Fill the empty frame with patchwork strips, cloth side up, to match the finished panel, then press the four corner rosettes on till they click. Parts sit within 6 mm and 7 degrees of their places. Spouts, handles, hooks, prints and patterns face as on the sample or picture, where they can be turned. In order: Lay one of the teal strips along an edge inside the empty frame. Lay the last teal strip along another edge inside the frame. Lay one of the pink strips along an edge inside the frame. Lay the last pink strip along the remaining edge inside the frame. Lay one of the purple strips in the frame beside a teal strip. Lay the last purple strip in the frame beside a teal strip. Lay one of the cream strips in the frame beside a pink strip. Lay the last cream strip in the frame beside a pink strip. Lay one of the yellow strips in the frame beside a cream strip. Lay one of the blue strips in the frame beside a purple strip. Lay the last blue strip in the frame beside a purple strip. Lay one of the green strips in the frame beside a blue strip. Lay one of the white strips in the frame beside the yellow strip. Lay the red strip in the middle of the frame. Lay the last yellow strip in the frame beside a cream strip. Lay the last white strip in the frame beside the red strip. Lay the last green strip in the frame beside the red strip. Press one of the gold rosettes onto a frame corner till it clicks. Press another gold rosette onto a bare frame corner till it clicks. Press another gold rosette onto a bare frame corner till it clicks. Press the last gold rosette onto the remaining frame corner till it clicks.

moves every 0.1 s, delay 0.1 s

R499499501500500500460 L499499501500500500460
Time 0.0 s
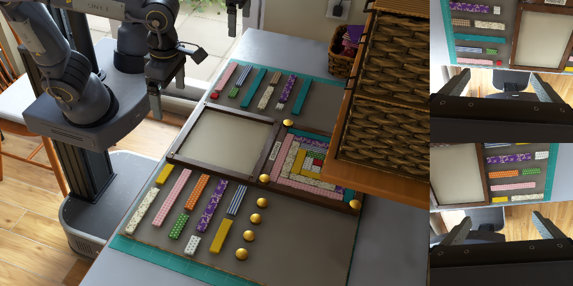C545 R476671452500600500463500407110e399598461 L520671539500600500463500407110e467598595

R499501500500502500460 L499501501500502500460
R499503500500504500460 L500503501500505500460
R499508499500509500500 L501508502500509500500
R499513499500515500460 L502513503500514500460
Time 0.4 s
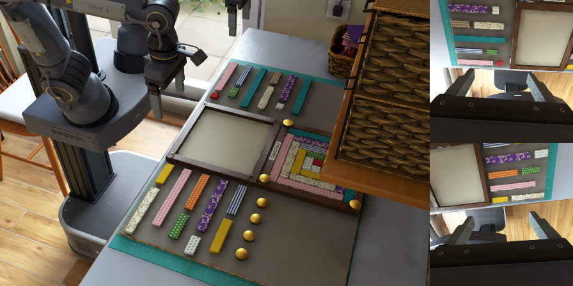C545 R476673452500600500457500410084e400598460 L520673540500600500456500410080e467598595

R499519497500519500460 L503519505500518500460
R498524496500520500470 L504524507500520500500
R498527495500520500500 L506527508500520499500
R497527494500519500500 L507527509500520499500
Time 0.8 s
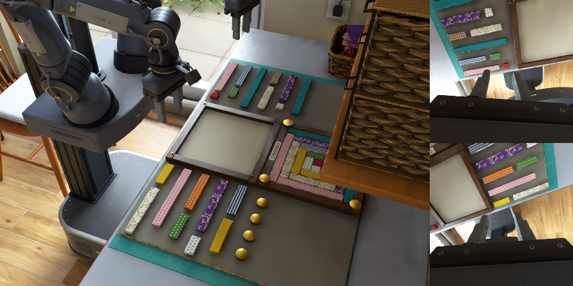C545 R476683450500600500433500425040e402598460 L523683542500600500433500425040e470599594

R497527493500520500500 L508527511500520500500
R498526492499520499500 L508526511500520500500
R498527492499520499500 L508527511500520500500
R497527493500519500500 L509526511500520500500
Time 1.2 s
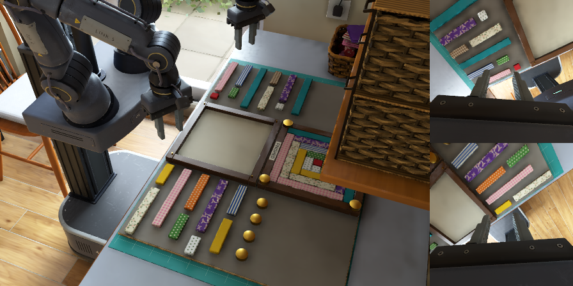C545 R475695447500600500414500449040e407598458 L526695547500600500414500449040e475600593

R498526492500519500500 L509527511500520500500
R498526492500519500500 L509526511500519499500
R497527492500520499500 L509527511500520499500
R497527493500520499500 L509526511500520500500
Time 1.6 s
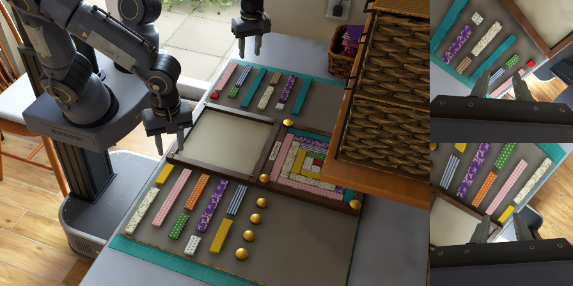C545 R474706443500600500403500475040e413600456 L531706551500600500403500476040e481603593

R497528493500520500500 L508527511500520500500
R498526493500520500500 L508526511499519499500
R498526493500520500500 L508527510500520499500
R498526494499519500500 L506526508500520500500
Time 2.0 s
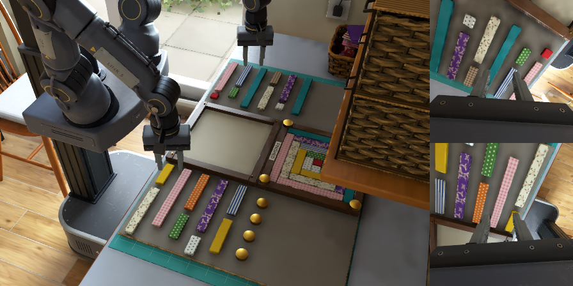C545 R474718440500600501400500505040e422602454 L534718556500600500400500505040e488608593

R498525495499520500500 L505525506500520500500
R499521497500519499500 L504521505500519500500
R499515498500516499500 L502515504500516500500
R499509499500511500500 L501508502500511499500
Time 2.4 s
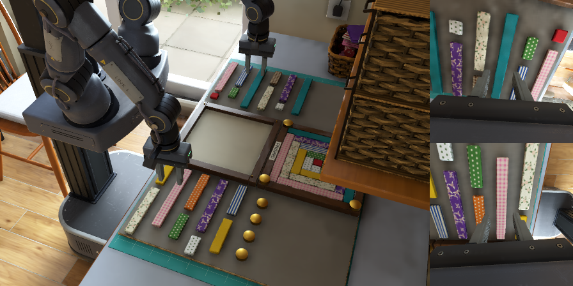C545 R473728438500600500405500531040e429605453 L536728558499600500405499532040e495613593

R499503500500506500500 L500503502500506499500
hold
hold
hold
L499501500
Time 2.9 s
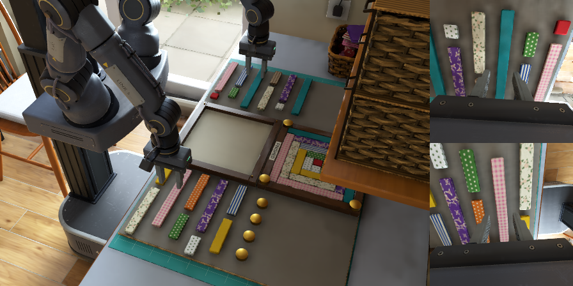C545 R473729438500600500407500537040e431606453 L536729558500600500407500537040e495613594

L499505501
L499509502
R499500500 L499513503
L499516504
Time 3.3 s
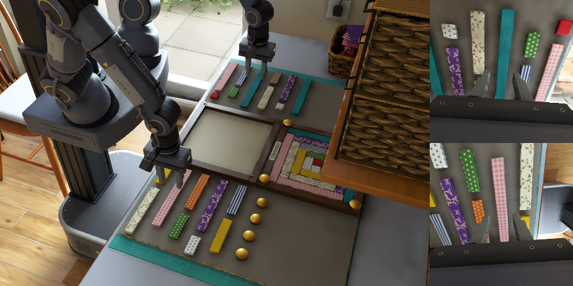C545 R473729438500600500407500536040e431606453 L536732558500600500407500537040e497615593

L498518504
L499518503
L499516502
L499512501
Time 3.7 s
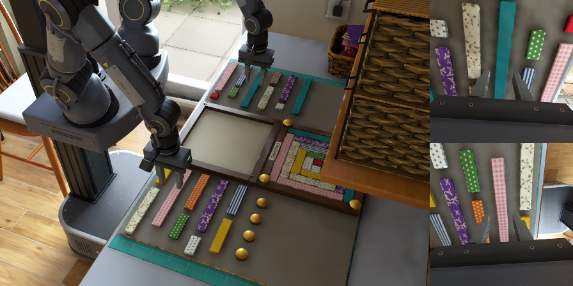C545 R473729438500600500407500536040e431606453 L536739560500600500407500537040e501618592

L499507501
L499503501
L499501500
hold
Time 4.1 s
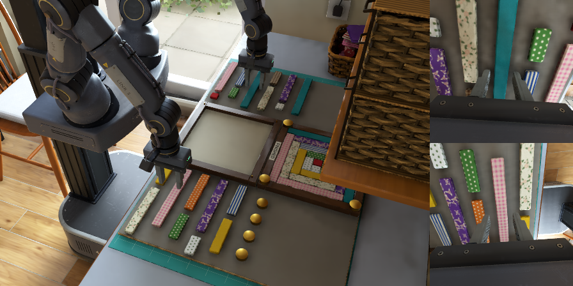C545 R473729438500600500407500536040e431606453 L536742560500600500407500537040e502620591

hold
L500499500500500500460
hold
hold
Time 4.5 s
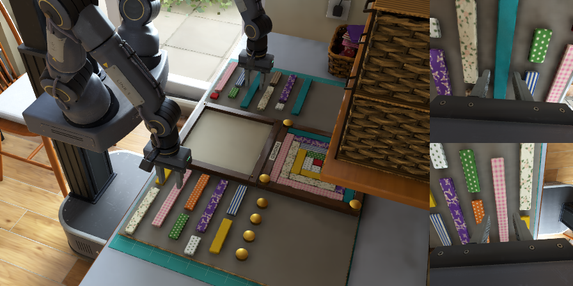C545 R473729438500600500407500536040e431606453 L536742560500600500407500537032e503620591

hold
hold
L499498499
L499495497
L499488490
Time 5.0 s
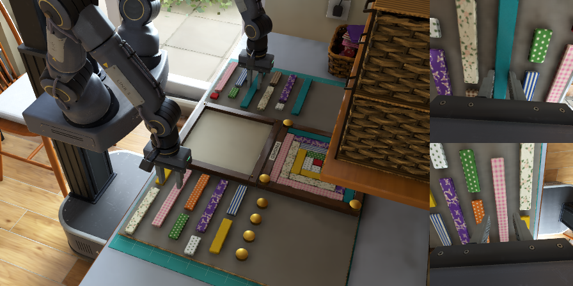C545 R473729438500600500407500536040e431606453 L536742560500600500407500537024e502619591

L500479482
L501474472
L501474463
L501480456
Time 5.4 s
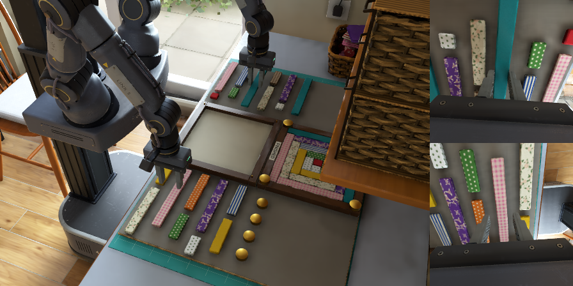C545 R473729438500600500407500536040e431606453 L537733550500600500407500537024e499616587

L501487450
L501493447
L501497447
L501499447
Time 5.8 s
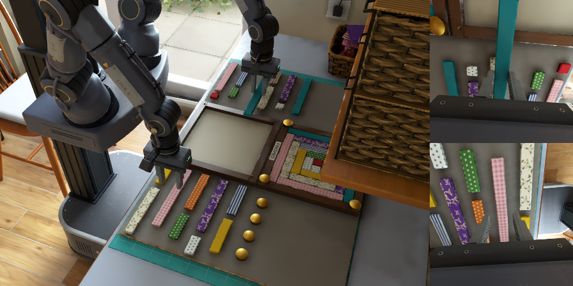C545 R473729438500600500407500536040e431606453 L537729531500600501407500537024e501618578

L501500447
L502499448499500500500
L502499453
L501499461
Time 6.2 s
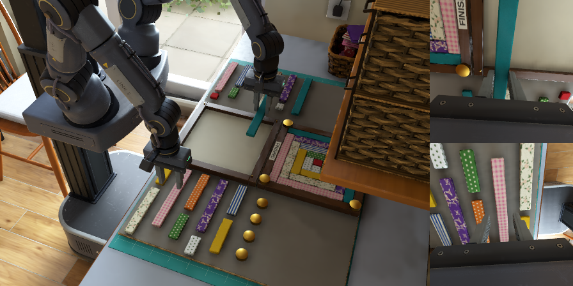C545 R473729438500600500407500536040e431606453 L538729509500600501407499537024e504624563

L500499470
L500499480
L500499489
L500499496
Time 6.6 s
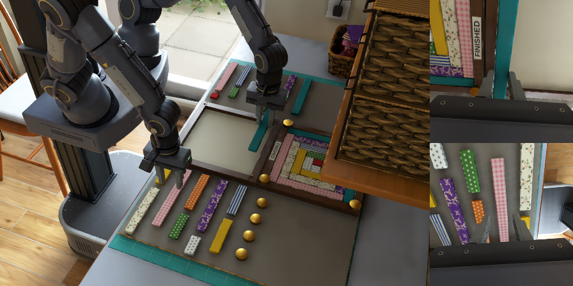C545 R473729438500600500407500536040e430606453 L539729494500600500407500537024e505630552

L500499500
hold
hold
hold
L498501498
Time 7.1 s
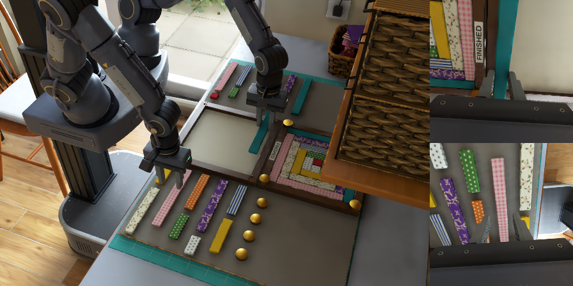C545 R473729438500600500407500536040e430606453 L539729494500600500407500537024e505630552

L496504494501500499500
L493507488502500499500
L489510482503500499500
L489511482503500499500
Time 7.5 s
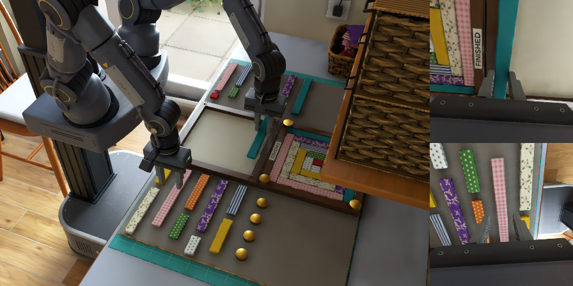C545 R473729438500600500407500536040e431606453 L536732488501600503407500537024e504633546

L492510487502500499500
L495509493
L497510496
L498508498
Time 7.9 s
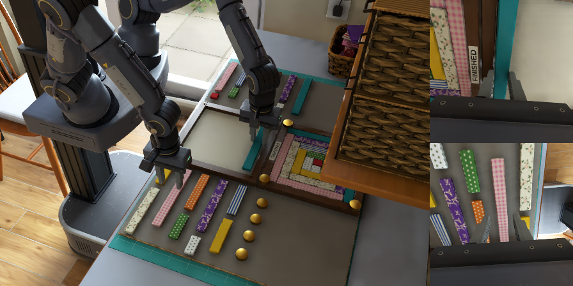C545 R473729438500600500407500536040e431606453 L534736484501600505407500537024e503637541

L498503497
L499501498499500500500
L500502499497500501500
L500503501496500501500
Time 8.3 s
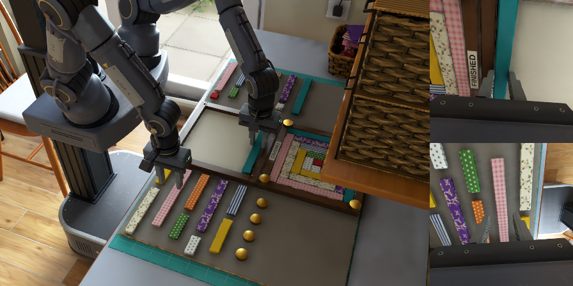C545 R473729438500600500407500536040e431606453 L534738483501600503407500537024e503638541

L501503501497500501500
hold
L502500501499500500500
hold
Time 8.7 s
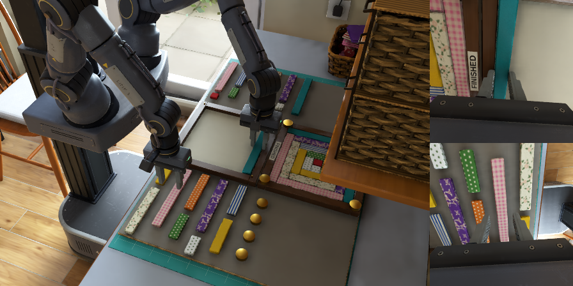C545 R473729438500600500407500536040e430606453 L535739483500600500407500537024e505638542

L501499501
hold
hold
L501500501500500500516
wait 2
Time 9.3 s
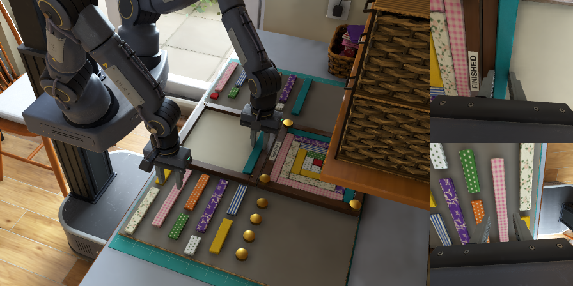C545 R473729438500600500407500536040e431606453 L535739483499600500407499537026e505639542

hold
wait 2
L500498501
L501496504
L504492509
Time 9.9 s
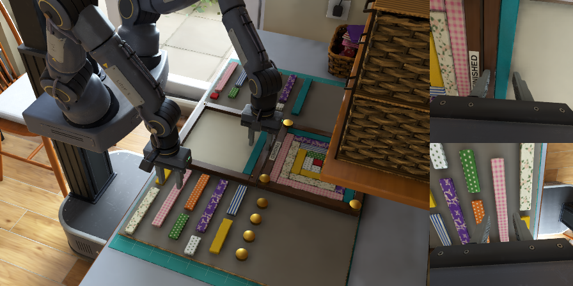C545 R473729438500600500407500536040e431606453 L535739483500600500407500537040e505638543

L511485518
L517480528
L523480538
L527482544
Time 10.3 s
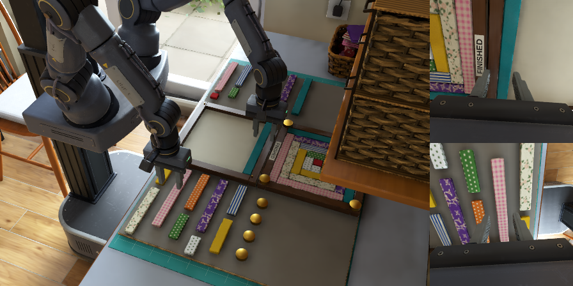C545 R473729438500600500407500536040e430606453 L541733492500600500407500537040e506633552

L529488547
L529495547
L529499547
L529499546
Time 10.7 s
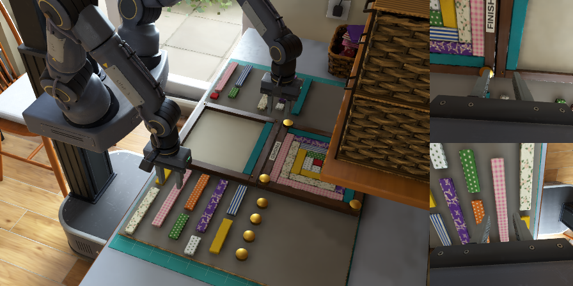C545 R473729438500600500407500536040e430606453 L553729512500600500407500537040e510631565

L529499546
L529499547
L528500546
L528499545
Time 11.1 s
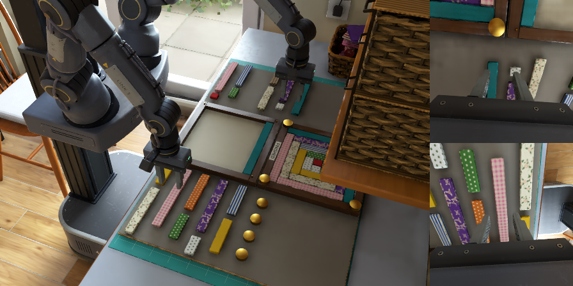C545 R473729438500600500407500536040e430606453 L566729531500600500407500537040e513633576

L524499537
L519499530
L511500520
L506499511
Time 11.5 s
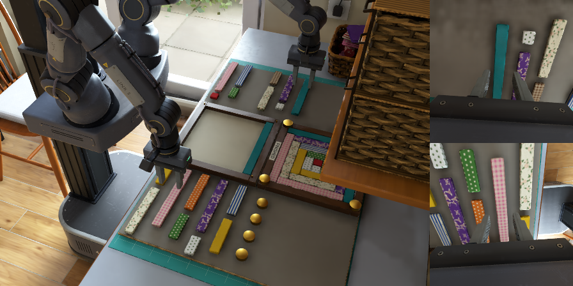C545 R473729438500600500407500536040e430606453 L575729546499600500407500537040e515635582

L502499504
hold
hold
L499501500
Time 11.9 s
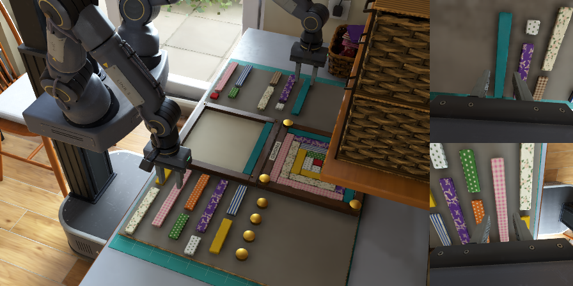C545 R473729438500600500407500536040e430606453 L576729548500600500407500537040e515636583

L499504500
L499509500
L499513500
L499517500
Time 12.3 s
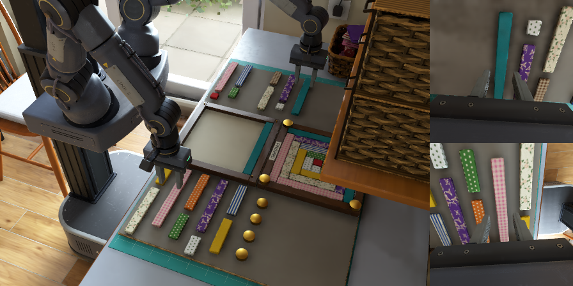C545 R473729438500600500407500536040e431606453 L576732548500600500407500537040e516637582

L499518500
L499517500
L499514501
L499512501
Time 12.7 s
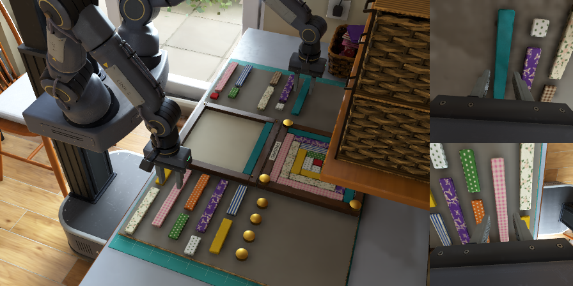C545 R473729438500600500407500536040e430606453 L576740548500600500407500537040e518641582

L499508500
L500503500
L500501500
hold
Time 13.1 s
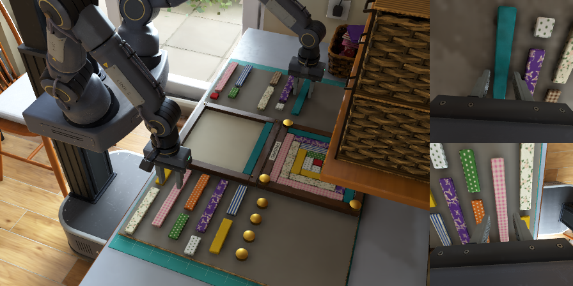C545 R473729438500600500407500536040e430606453 L576742548500600500407500537040e518643581

hold
L499499500500500499460
hold
hold
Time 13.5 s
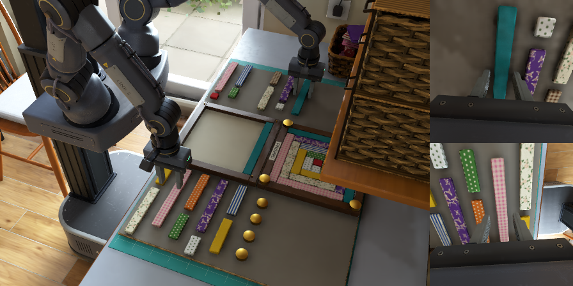C545 R473729438500600500407500536040e430606453 L576743548500600500407500537031e518642581

hold
hold
L498497500500498500500
L497494500500495500500
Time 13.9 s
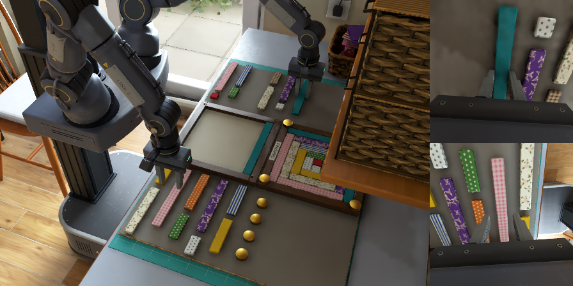C545 R473729438500600500407500536040e430606453 L576742548500600500407500536024e518642581

L494487498500490500500
L489480497500485500500
L483475494500482500500
L477474491500481500500
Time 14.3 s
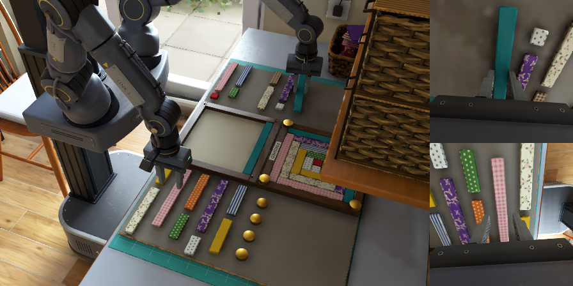C545 R473729438500600500407500536040e430606453 L572735546501600500401501516024e514635581

L471478489500481501500
L466486488500480501500
L464494486500480500500
L462498485500480500500
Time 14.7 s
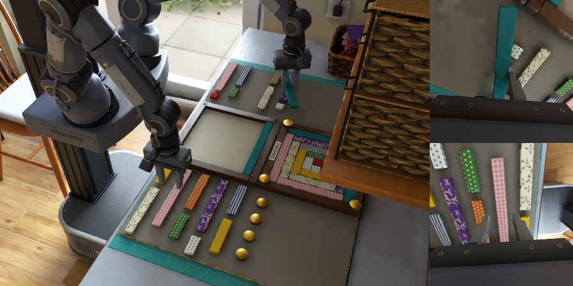C545 R473729438500600500407500536040e431606453 L559729541501600500401501487024e507624578

L460499485500480500500
L459499485500480501500
L459499485500480501500
L461499486500480500500
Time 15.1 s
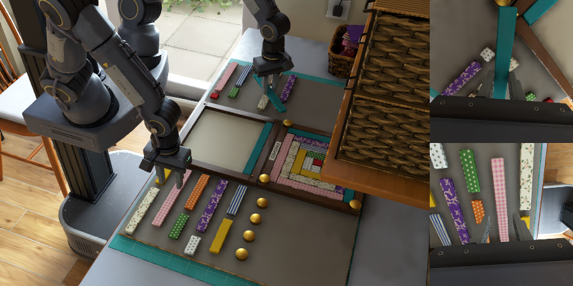C545 R473729438500600500407500536040e431606453 L542729534500600500409500459024e499617573

L460499485499480500500
L460499485499480500500
L462500486500481500500
L463500486500481500500
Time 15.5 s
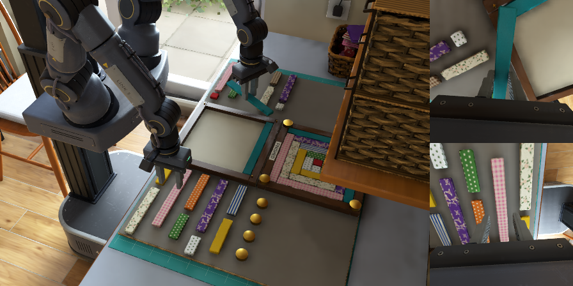C545 R473729438500600500407500536040e431606453 L525729527501600500425500434024e491611567

L466499487500480501500
L470499489500480501500
L476500491500480500500
L482500494500481500500
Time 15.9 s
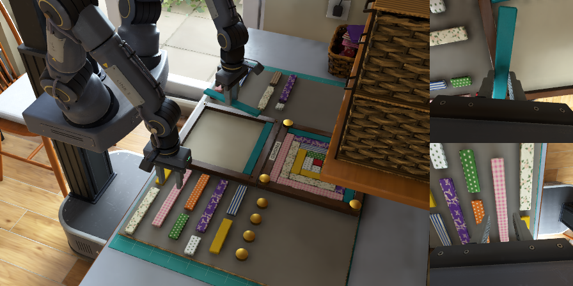C545 R473729438500600500407500536040e431606453 L513729522500600500447500415024e484608561

L488499496500484500500
L493499499500489500500
L497499500500494500500
hold
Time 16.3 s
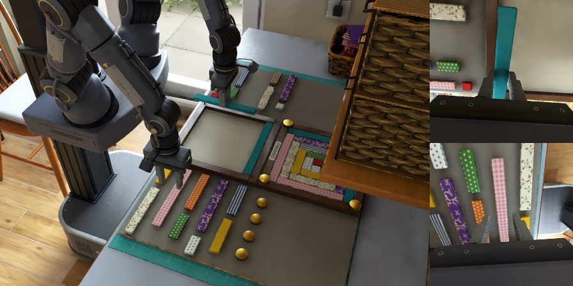C545 R473729438500600500407500536040e431606453 L509729521500600500463500407024e481607558

hold
L500500501499500500500
R499502501 L501501500
R499506502 L504504498500500501500
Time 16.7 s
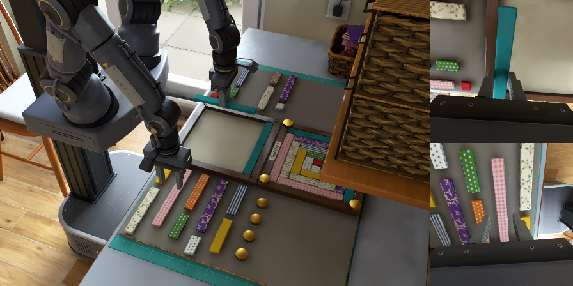C545 R473729438500600500407500536040e431606453 L510729521500600500464500407024e482607558

R500511502 L508508496501500502500
R500515501 L513511494501500503500
R500517501 L513511494501500503500
R499518502 L509510495501500503500
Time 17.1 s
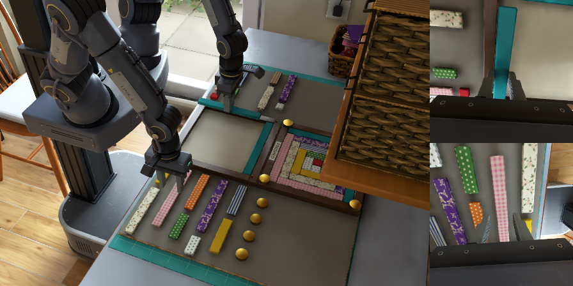C545 R473735438500600500407500536040e436609451 L514733518496600501464500407024e487612555

R499516502 L505509497
R499514502 L503510499
R500509501 L502508500
R500505500 L503503500
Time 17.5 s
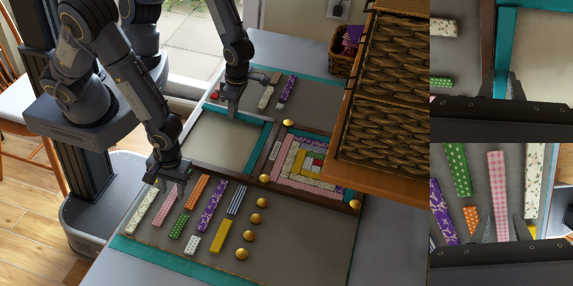C545 R473741439500600500407500536040e440611450 L516737517495600502464500407024e490615553

R499502501 L503501500499500498500
R499501501 L501502501499500497500
L501503502499500496500
L501503502499500497500
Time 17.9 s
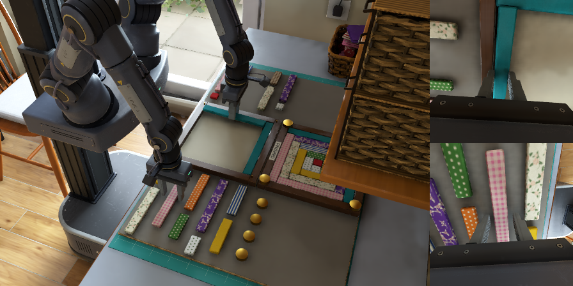C545 R473742439500600500407500536040e442613449 L517739517498600501463500407024e490615552

L501502503499500498500
L501501504
hold
hold
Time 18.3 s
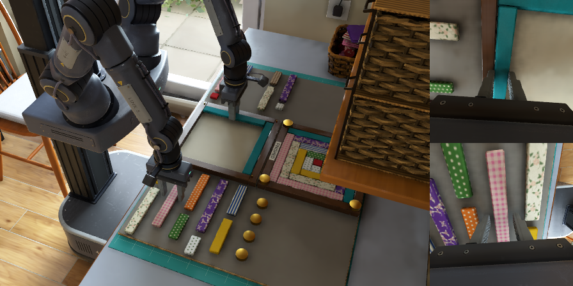C545 R473742439500600500407500536040e442613449 L517739518500600500463500407024e490615552

R499499501500500500460 L500499501500499500516
hold
hold
hold
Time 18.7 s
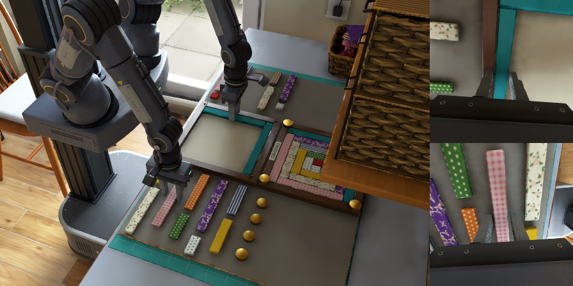C545 R473742439500600500407500536025e442613449 L517739518500600500463500407041e490615552

hold
R500497501 L499498502500502499500
R500494501 L499495503500505499500
R500488503 L498489506500509500500
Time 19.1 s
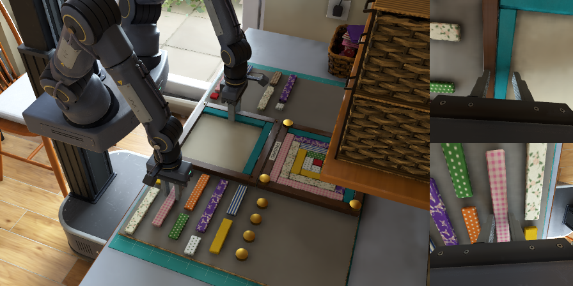C545 R473741439500600500407500536024e441612450 L517738519500600500460500408040e489614553

R500480508 L499482509500515500500
R503474517 L498479515500519500500
R505474526 L498480520500520500500
R507479537 L498485525500520500500
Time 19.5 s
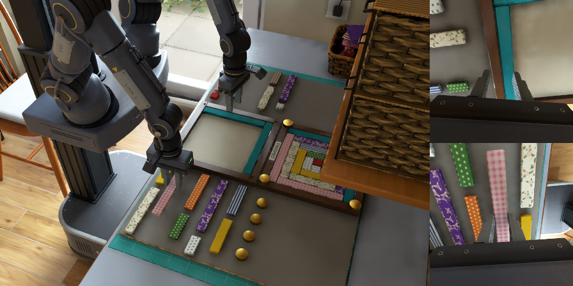C545 R475732445500600500407500536024e435606455 L517731524500600500439500421040e488610562

R508487546 L497492529500519500500
R510493551 L497497532500519500500
R510498552 L497499533500520500500
R510499554500500500500 L497500535500520500500
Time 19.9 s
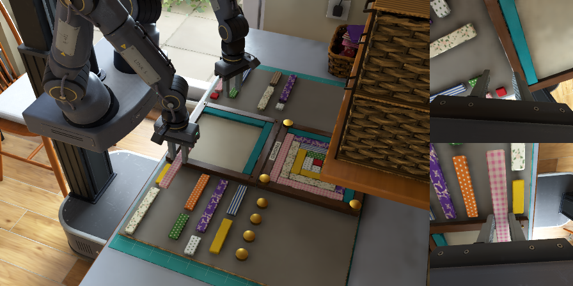C545 R478729463500600500407500536024e436603463 L516729535500600499421500439040e487607571

R510500553 L497500534501519500500
R510500553 L497500534501520500500
R510499550 L497499534500520500500
R508499543 L496499534500520500500
